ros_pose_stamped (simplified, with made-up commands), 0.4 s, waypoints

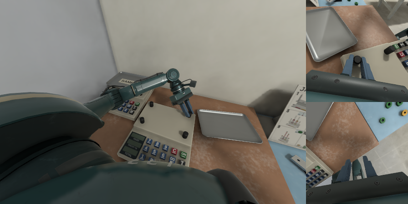R 312 -261 214, 1 0 -100, -20 -98 0, 34. L 478 72 92, -23 -68 -69, -95 32 0, 20. Base. Camera 97 45 496, 60 39 -70, 55 -84 0
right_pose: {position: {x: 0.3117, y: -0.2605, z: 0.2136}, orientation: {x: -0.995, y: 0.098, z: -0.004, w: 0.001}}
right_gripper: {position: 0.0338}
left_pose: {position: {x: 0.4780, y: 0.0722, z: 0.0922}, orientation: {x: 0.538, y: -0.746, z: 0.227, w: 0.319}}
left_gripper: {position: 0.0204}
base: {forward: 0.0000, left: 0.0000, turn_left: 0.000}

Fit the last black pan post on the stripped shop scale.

right_pose: {position: {x: 0.3124, y: -0.2604, z: 0.2135}, orientation: {x: -0.995, y: 0.098, z: -0.003, w: 0.001}}
left_pose: {position: {x: 0.4779, y: 0.0722, z: 0.0775}, orientation: {x: 0.540, y: -0.747, z: 0.225, w: 0.318}}
left_gripper: {position: 0.0096}
base: {forward: -0.0001, left: -0.0001, turn_left: 0.000}
